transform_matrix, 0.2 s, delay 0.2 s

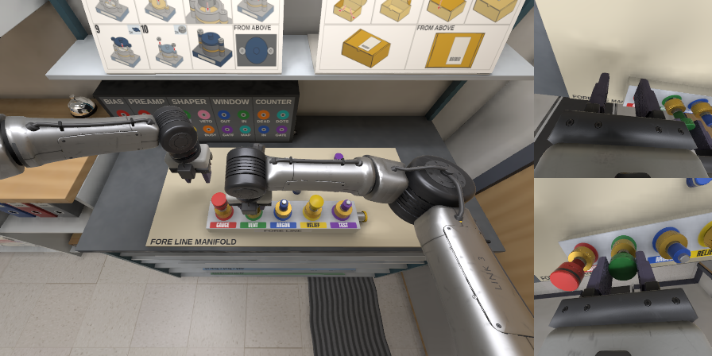R 456 37 117, 15 0 -99, 0 -100 0, 39. L 536 188 113, 0 0 -100, 0 -100 0, 41. Base. Head 0 59. Camera 229 0 603, 52 0 -85, 0 -100 0
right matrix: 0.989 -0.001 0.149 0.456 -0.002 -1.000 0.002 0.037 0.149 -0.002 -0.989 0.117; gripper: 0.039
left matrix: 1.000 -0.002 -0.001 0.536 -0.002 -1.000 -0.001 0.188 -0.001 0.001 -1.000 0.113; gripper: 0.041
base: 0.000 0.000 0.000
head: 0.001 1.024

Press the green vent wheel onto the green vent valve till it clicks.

right matrix: 0.990 -0.002 0.141 0.455 -0.002 -1.000 0.002 0.037 0.141 -0.002 -0.990 0.119; gripper: 0.053
left matrix: 1.000 -0.002 -0.002 0.535 -0.002 -1.000 -0.001 0.189 -0.001 0.001 -1.000 0.113
head: 0.000 1.024
